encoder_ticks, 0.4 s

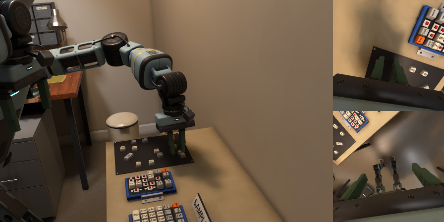R joints 151 32 -81 118 -56 99 -89, 351 -101 282, 0 0 -100, 0 -100 0, 110. L joints 131 26 -112 74 -75 71 -17, 627 166 49, 5 -9 -99, -87 -49 0, 22. Torso joints 348. Base. Camera 802 -652 546, -22 89 -40, 98 21 -6
3761,2411,1128,3394,1411,3170,1036,110,3543,2347,778,2893,1199,2851,1856,22,348,0,0,2048

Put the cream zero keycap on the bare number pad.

3762,2411,1129,3393,1412,3171,1036,110,3533,2386,769,2883,1191,2845,1836,22,347,0,0,2048
